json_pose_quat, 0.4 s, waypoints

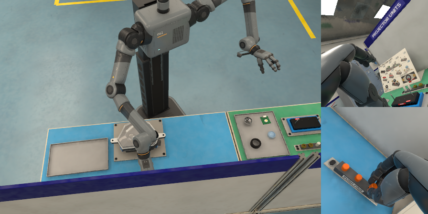R 653 -433 920, 3 -1 -100, 95 -31 3, 6, tips 16 37 122, 25 59 125, 6 60 125, -13 42 58. L 508 449 1107, 78 7 -62, -62 -6 -78, 96, tips 17 11 123, 29 -103 125, 6 -105 125, -13 -40 66. Base. Camera 1148 -624 2322, -50 27 -82, 50 87 -2
{"right": {"position": [0.653, -0.433, 0.920], "rotation": [0.013, 0.811, 0.585, 0.010], "gripper": 0.006, "thumb": [0.016, 0.037, 0.122], "index": [0.025, 0.059, 0.125], "middle": [0.006, 0.060, 0.125], "ring": [-0.013, 0.042, 0.058]}, "left": {"position": [0.508, 0.449, 1.107], "rotation": [0.321, -0.666, 0.606, -0.295], "gripper": 0.096, "thumb": [0.017, 0.011, 0.123], "index": [0.029, -0.103, 0.125], "middle": [0.006, -0.105, 0.125], "ring": [-0.013, -0.040, 0.066]}, "base": [0.000, 0.000, 0.000]}

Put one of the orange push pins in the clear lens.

{"right": {"position": [0.592, -0.369, 0.955], "rotation": [0.011, 0.753, 0.658, 0.014], "gripper": 0.000, "thumb": [0.019, 0.052, 0.116], "index": [0.024, 0.049, 0.121], "middle": [0.006, 0.052, 0.120], "ring": [-0.013, 0.042, 0.056]}, "left": {"position": [0.507, 0.450, 1.107], "rotation": [0.321, -0.665, 0.606, -0.295], "index": [0.029, -0.104, 0.125], "ring": [-0.013, -0.041, 0.066]}}
